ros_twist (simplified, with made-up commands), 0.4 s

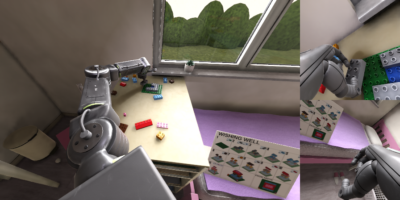R 420 -468 887, 0 0 -100, 99 14 0, 22, tips 14 15 90, 13 63 92, 5 37 62, -8 34 55, -18 33 50. L 468 680 876, 0 1 -100, -39 -92 -1, 17, tips 14 -18 91, 14 -57 92, 5 -38 53, -8 -34 48, -18 -34 44. Base. Head 55 41. Camera 100 69 1299, 43 62 -66, 82 -57 0

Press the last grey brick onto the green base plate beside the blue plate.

right_twist: {linear: {x: 0.000, y: -0.001, z: -0.001}, angular: {x: 0.00, y: 0.00, z: 0.00}}
right_gripper: {position: 0.022}
right_thumb: {thumb_x: 0.000, thumb_y: 0.000, thumb_z: 0.000}
right_index: {index_x: 0.000, index_y: 0.000, index_z: 0.000}
right_middle: {middle_x: 0.000, middle_y: 0.000, middle_z: 0.000}
right_ring: {ring_x: 0.000, ring_y: 0.000, ring_z: 0.000}
right_little: {little_x: 0.000, little_y: 0.000, little_z: 0.000}
left_twist: {linear: {x: 0.063, y: -0.041, z: -0.018}, angular: {x: -0.01, y: -0.01, z: 0.72}}
left_gripper: {position: 0.001}
left_thumb: {thumb_x: 0.000, thumb_y: 0.000, thumb_z: 0.000}
left_index: {index_x: 0.000, index_y: 0.000, index_z: 0.000}
left_middle: {middle_x: 0.000, middle_y: 0.000, middle_z: 0.000}
left_ring: {ring_x: 0.000, ring_y: -0.002, ring_z: -0.001}
left_little: {little_x: -0.001, little_y: -0.002, little_z: -0.002}
cmd_vel: {linear: {x: 0.000, y: 0.000}, angular: {z: 0.000}}
head: {pan: 0.00, tilt: 0.00}
